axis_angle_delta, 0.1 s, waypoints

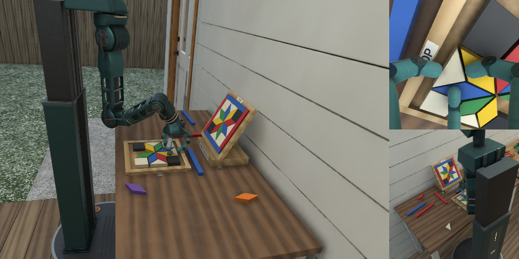R 339 -117 843, 0 0 -100, -99 -14 0, 35, tips 0 -26 137, 22 13 136, -22 13 136. Base. Camera 236 -1141 1431, 17 89 -42, 99 -14 9

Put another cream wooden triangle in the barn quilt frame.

position: 0.0 0.0 -0.1; gripper: 4.0; thumb: 0.0 0.0 0.0; index: 0.3 0.2 0.1; middle: -0.4 0.2 0.1
base: 0.0 0.0 0.0
